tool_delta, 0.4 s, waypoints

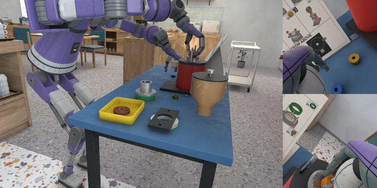R 254 133 953, 1 100 -5, 93 -3 -36, 14, tips 15 30 124, 21 59 125, 4 60 125, -12 54 122. L 209 277 1185, 0 100 0, -93 0 37, 56, tips 15 2 124, 15 -95 125, 6 -44 74, -10 -40 66. Base. Camera 1057, 1 34 94, 100 -4 0

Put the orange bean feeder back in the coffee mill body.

R500500497500500500505t500497500i500503501m500503500r500503500 L499500523500500500474t500481500i500519500m500500500r500500500 B500500500
